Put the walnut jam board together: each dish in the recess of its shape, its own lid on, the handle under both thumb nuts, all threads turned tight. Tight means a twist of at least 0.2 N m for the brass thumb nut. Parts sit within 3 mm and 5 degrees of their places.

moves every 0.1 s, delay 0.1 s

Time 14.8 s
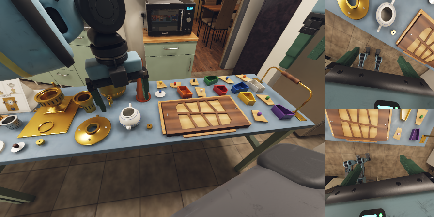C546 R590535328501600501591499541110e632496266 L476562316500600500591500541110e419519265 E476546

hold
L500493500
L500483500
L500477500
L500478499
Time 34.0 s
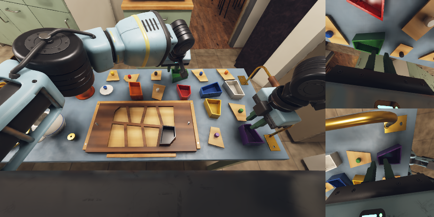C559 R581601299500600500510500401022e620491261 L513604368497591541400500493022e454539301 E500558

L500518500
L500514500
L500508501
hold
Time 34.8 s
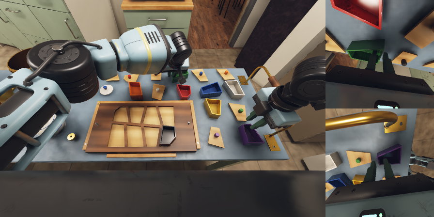C559 R581601299500600500510500401022e620491261 L513611368498591541400500495011e455544300 E500558

hold
hold
hold
L499487498500499500500
L498472496500496500500e494481502
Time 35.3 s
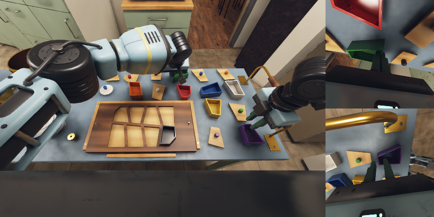C559 R581601299500600500510500401022e620491261 L513611368498591541400500495002e455544300 E500558

L494460487500484500500e496471502
L489459473500472500500e493471501
L483469457500463500500e488479501
L478484444499458501500
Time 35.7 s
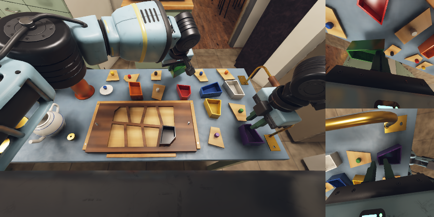C559 R581601299500600500510500401022e620491261 L510594360487591539406501466002e451533301 E500558

L476494436499457501500
L475499433500458500500
L475500432500458500500e484490500
L476501432499460500500e490478499
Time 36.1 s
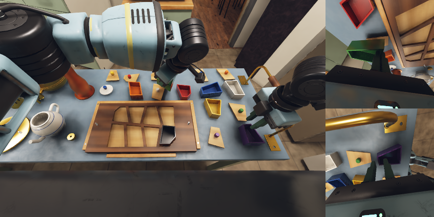C559 R581600299500600500510500401022e620491261 L501592336469591526437501422002e444531302 E500558

L478502434499466501500e490476497
R500500500e499498501 L480505439499473501500e488486498
Re500499501 L486507457499482500500e491496499
L492513475499491500500
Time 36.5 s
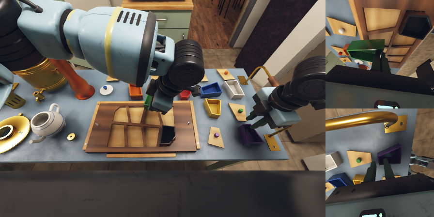C559 R581601299500600500510500401022e619491261 L491593306460591507485501401002e439522301 E500558

L497509488
L499505494500499500500
hold
hold
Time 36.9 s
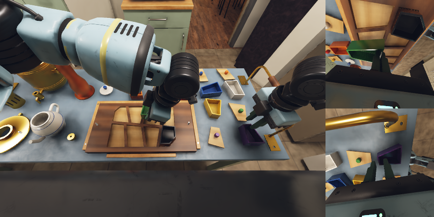C559 R581601299500600500510500401022e620491261 L489596301459591504490500400002e438524301 E500558

hold
hold
L500500500
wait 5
R500504501 L500509500
R500509503e503510506 L499517499
R499513503e505514507 L499519499
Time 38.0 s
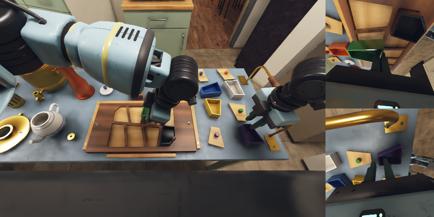C559 R581602300500600500510500401022e620491262 L489599301459591504490500400002e438525301 E500558

R499513502e504513507 L500515500
R500512501e504512506 L501511501
R500510500e505511504 L501507501
R500507500e506511502 L500506500
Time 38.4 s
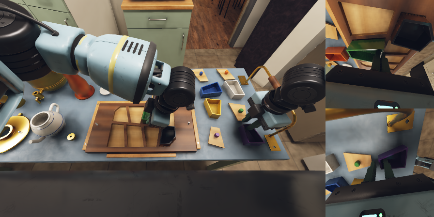C559 R581607300500600500510500401022e622497265 L489605301459591504490500400002e439529302 E500558

R500504500e505509500 L500506500
R500503500e503505500 L500504500
hold
L500500500
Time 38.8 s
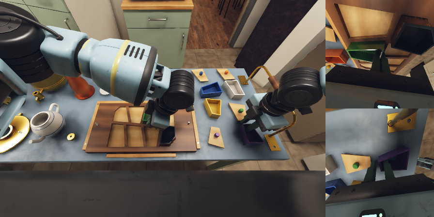C559 R581609300500600500510500401022e623500265 L489607301460591504490500401002e439531302 E500558

hold
R500500500500500500478 L500500500500500500513
hold
hold
hold
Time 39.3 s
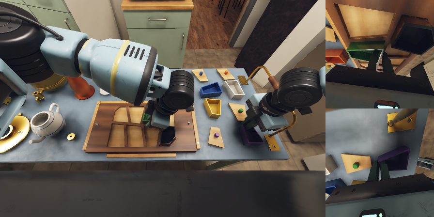C559 R581609300500600500510500401003e623500265 L489607301460591504490500401015e439531302 E500558

hold
hold
R500487500 L500487500
R500472500 L498474502500497500500
R498454499 L491473512500486497500
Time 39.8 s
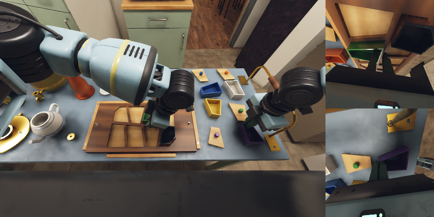C559 R581609300500600500510500401003e624500264 L489607301459591504490500401015e439529302 E500558

R497443498 L484481522500473494506
R494436496 L480490529501464491500e467498497
R490438492 L482497530503460491500e466500495
R480452481 L484500528504458492500e470504495
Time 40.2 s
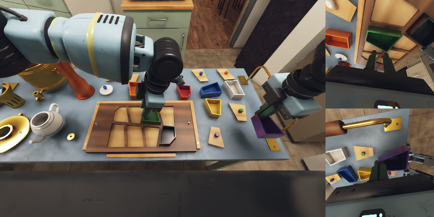C559 R580584299500600501510501400003e627491251 L483597309468594492525500403021e428526300 E500558

R472467473499501500500 L486501526505458492500e471505494
R473486473 L485502525507458493500e474504494
R479498480 L486499527508458494500e474500492
R489503489 L485501529508458495500e479499493
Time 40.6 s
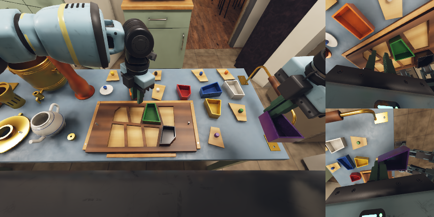C559 R570569290500600500509500400003e624484244 L477597321487598485578500437021e416528298 E500558

L483501531509459497500
L482503532510460499500
L483507530509463499500
R500500500 L487511522506473500500
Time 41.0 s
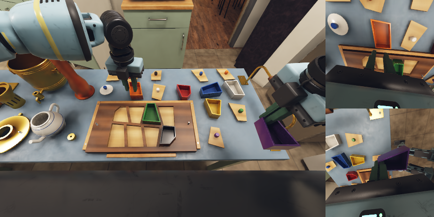C559 R567570287500600500509500400003e622482244 L470598334499600494600501494021e408528296 E500558

L491513513504484500500
L496509506502493500500
hold
hold
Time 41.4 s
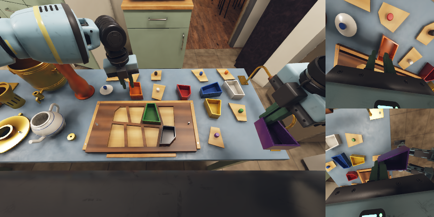C559 R567570287500600500509500400003e622482244 L466602341500600500598500522021e406530295 E500558

hold
hold
R510495495500497500500
R521488490500493501500
R532482484500490502500
